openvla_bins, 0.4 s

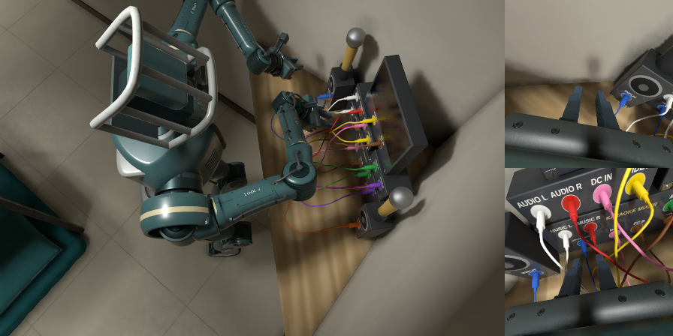R 262 -163 1181, 79 17 59, 6 93 -35, 24. L 158 -369 1219, 66 -19 72, 57 76 -32, 24. Base. Camera 1981, -5 -35 -94

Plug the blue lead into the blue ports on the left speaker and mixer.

98 142 74 127 136 145 56 127 126 125 127 126 122 54 128 128 128
